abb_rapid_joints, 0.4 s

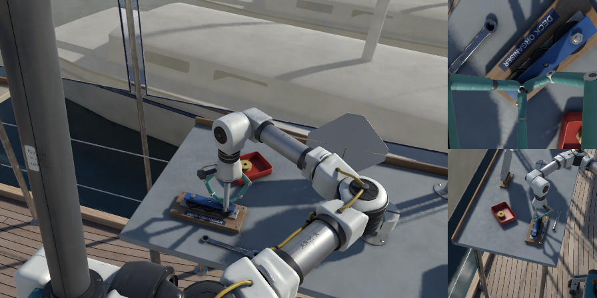R joints 105 40 -92 98 -85 91 -136, 538 -108 32, 0 0 -100, 97 24 0, 9, tips 0 -11 166, 9 5 167, -10 5 167. Torso joints 244. Camera -216 -291 855, 77 20 -61, 28 -96 4
MoveAbsJ [104.5,40.0,-92.5,97.8,-84.7,91.1,-136.3], vmax, fine, tool0;
g_MoveTo 8.8;
Set_thumb [0.0,-11.1,166.5];
Set_index [8.9,4.6,166.7];
Set_middle [-9.9,5.2,166.6];
Set_torso [243.7];

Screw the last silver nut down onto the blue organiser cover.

MoveAbsJ [105.1,39.8,-93.3,97.7,-84.4,90.7,-90.4], vmax, fine, tool0;
g_MoveTo 0.0;
Set_thumb [0.0,-7.4,163.9];
Set_index [3.8,2.2,164.3];
Set_middle [-5.0,2.7,163.6];
